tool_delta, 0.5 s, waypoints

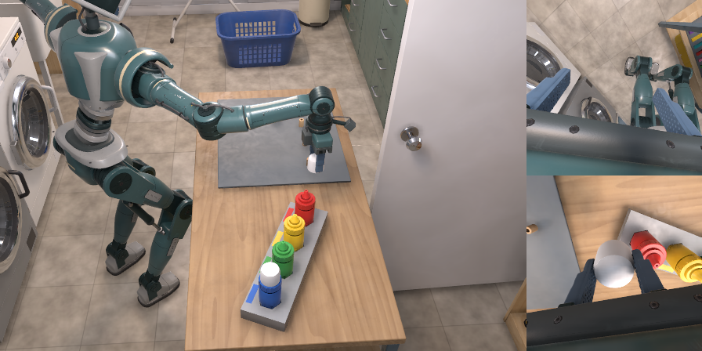R 151 1013 1153, 0 100 -2, 21 -2 -98, 46. L -611 940 1972, 1 100 0, 72 0 -70, 110. Base. Camera 2017, 0 68 73, 100 0 0

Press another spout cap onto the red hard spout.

R456560505500499501496 L500500500500499500500 B500500500
